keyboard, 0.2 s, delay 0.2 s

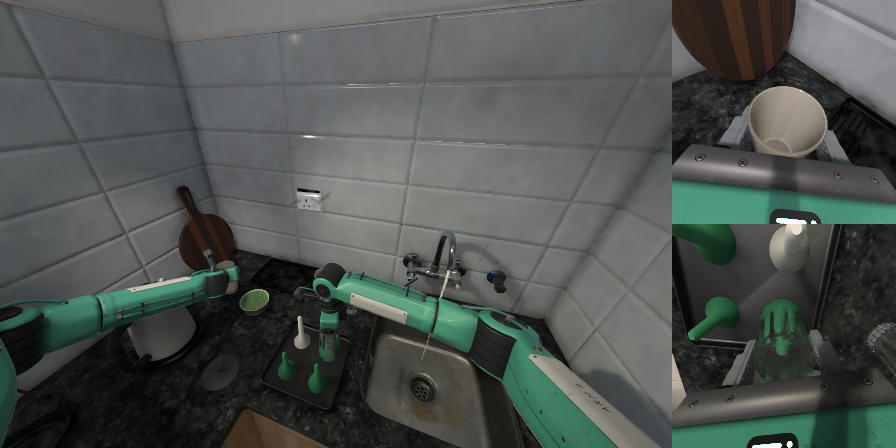R -14 610 438, 0 100 0, 6 0 100, 62. L -431 583 689, -28 47 84, 95 -1 32, 68. Base. Camera 697, 0 47 88, 100 0 0

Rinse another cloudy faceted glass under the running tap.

R> x17 L> d1 r9 x17
